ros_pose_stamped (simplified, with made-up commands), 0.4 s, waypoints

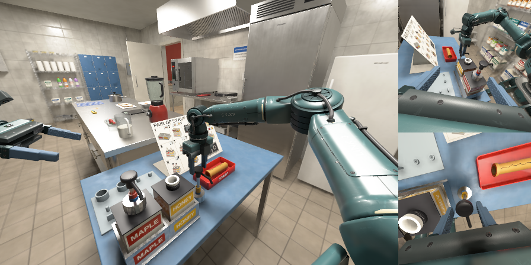R 529 -248 160, 0 1 -100, 29 -96 0, 52. L 573 118 323, -16 -91 -37, -99 17 0, 110. Base. Camera 112 -42 496, 83 -42 -38, -45 -89 0
right_pose: {position: {x: 0.5288, y: -0.2485, z: 0.1599}, orientation: {x: -0.989, y: -0.145, z: -0.002, w: 0.003}}
right_gripper: {position: 0.0522}
left_pose: {position: {x: 0.5728, y: 0.1182, z: 0.3229}, orientation: {x: 0.535, y: -0.633, z: 0.360, w: 0.429}}
left_gripper: {position: 0.1100}
base: {forward: 0.0000, left: 0.0000, turn_left: 0.000}

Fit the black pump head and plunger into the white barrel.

right_pose: {position: {x: 0.5286, y: -0.2482, z: 0.1457}, orientation: {x: -0.989, y: -0.146, z: -0.002, w: 0.002}}
right_gripper: {position: 0.0492}
base: {forward: 0.0000, left: 0.0001, turn_left: 0.000}
